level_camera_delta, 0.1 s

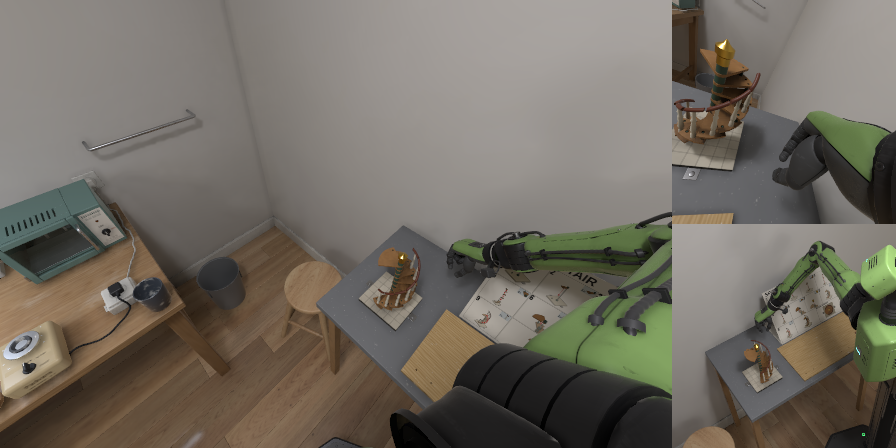R 346 659 455, -5 100 0, -39 -2 92, 5, tips 15 32 125, 16 61 125, 6 44 74, -10 40 66. Base. Head -29 46. Camera 821, 0 72 70, 100 0 0

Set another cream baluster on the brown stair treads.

R503517489501527504501t500500500i500500500m499500500r500500500 B500500500
